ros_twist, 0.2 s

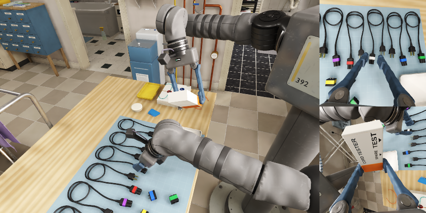R 388 -228 270, 1 44 -90, 62 -71 -34, 59. L 595 -247 56, 23 -44 -86, -89 -47 0, 31. Camera 706 146 662, -36 -67 -65, -85 52 -6

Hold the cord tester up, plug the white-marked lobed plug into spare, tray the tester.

right_twist: {linear: {x: 0.000, y: 0.000, z: 0.000}, angular: {x: 0.00, y: 0.00, z: 0.00}}
right_gripper: {position: 0.045}
left_twist: {linear: {x: 0.007, y: -0.009, z: -0.015}, angular: {x: 0.00, y: 0.00, z: 0.00}}
left_gripper: {position: 0.031}
